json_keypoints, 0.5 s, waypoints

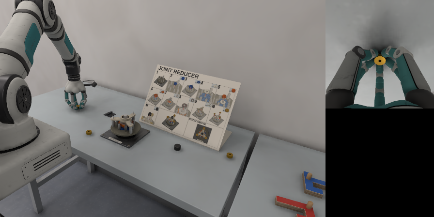R 578 367 16, 0 0 -100, -99 13 0, 23, tips 0 -19 147, 19 -6 147, 12 16 147, -11 15 147, -19 -6 147. Base. Camera -175 -571 565, 79 43 -43, 50 -86 5
{"arm": {"points": [577.4, 366.8, 135.7, 599.3, 364.0, 15.8, 556.3, 369.5, 15.7], "thumb": [0.0, -19.4, 147.1], "index": [18.8, -5.9, 147.1], "middle": [12.1, 16.3, 146.8], "ring": [-11.4, 15.5, 147.3], "little": [-18.6, -6.0, 146.7]}, "base": [0.0, 0.0, 0.000]}

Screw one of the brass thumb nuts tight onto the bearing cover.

{"arm": {"points": [577.1, 367.0, 143.1, 589.9, 365.3, 23.2, 565.1, 368.5, 23.1], "thumb": [0.0, -9.4, 142.1], "index": [5.4, -1.6, 139.8], "middle": [3.9, 5.2, 139.8], "ring": [-2.8, 3.4, 139.3], "little": [-6.3, -2.5, 139.8]}}
